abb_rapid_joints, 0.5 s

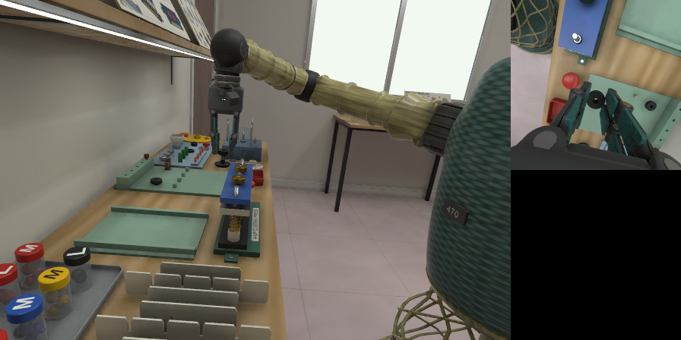R joints 104 60 91 117 -78 -99 -28, 636 -271 134, 1 0 -100, 100 -7 1, 27. Torso joints 447. Base. Camera 617 493 315, -8 -95 -30, -100 6 7
MoveAbsJ [103.8,59.8,91.5,117.0,-78.2,-98.7,-27.7], vmax, fine, tool0;
g_MoveTo 26.9;
Set_torso [446.7];
Set_base [0.0,0.0,0.0];

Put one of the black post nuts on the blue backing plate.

MoveAbsJ [105.4,54.0,94.0,121.9,-73.6,-99.0,-16.3], vmax, fine, tool0;
g_MoveTo 22.5;
